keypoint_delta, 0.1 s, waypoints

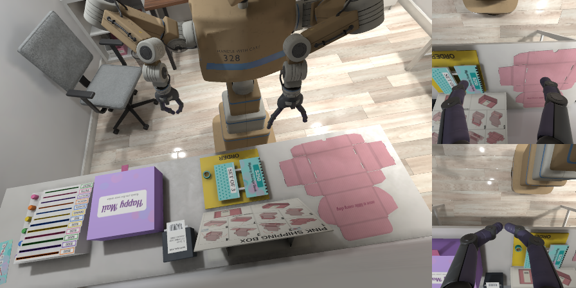R -273 748 544, 0 100 0, 99 0 10, 2, tips 0 -10 146, 0 9 147. L 201 762 459, 3 97 -25, 99 0 15, 126, tips 0 75 146, 0 -74 147. Base. Camera 1767, -11 89 44, 99 12 0

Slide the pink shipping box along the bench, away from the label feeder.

R502499501495501498504501499i500500500 L502500500 B513594505
